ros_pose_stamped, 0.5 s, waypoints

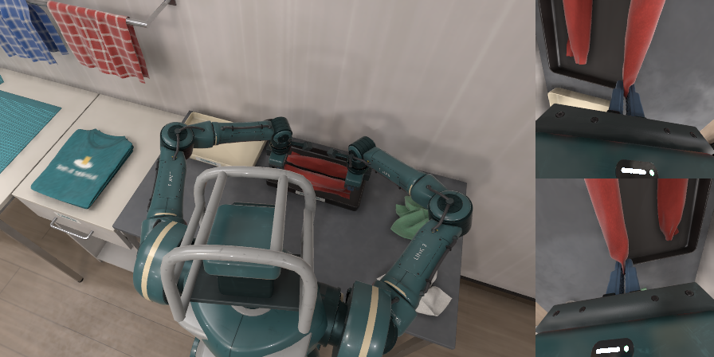R 541 -134 122, 6 -1 -100, 100 1 6, 5. L 538 110 124, 7 0 -100, -100 -2 -7, 7. Base. Camera -141 -106 1122, 52 20 -83, 33 -94 -3
right_pose: {position: {x: 0.5406, y: -0.1342, z: 0.1222}, orientation: {x: 0.702, y: 0.711, z: 0.020, w: 0.026}}
right_gripper: {position: 0.0050}
left_pose: {position: {x: 0.5383, y: 0.1099, z: 0.1243}, orientation: {x: -0.712, y: 0.701, z: -0.024, w: 0.023}}
left_gripper: {position: 0.0066}
base: {forward: 0.0000, left: 0.0000, turn_left: 0.000}

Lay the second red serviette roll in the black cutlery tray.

right_pose: {position: {x: 0.5886, y: -0.1354, z: 0.1096}, orientation: {x: 0.702, y: 0.710, z: 0.038, w: 0.046}}
right_gripper: {position: 0.0035}
left_pose: {position: {x: 0.5863, y: 0.1086, z: 0.1110}, orientation: {x: -0.712, y: 0.699, z: -0.046, w: 0.043}}
left_gripper: {position: 0.0056}
base: {forward: -0.0002, left: 0.0002, turn_left: 0.000}
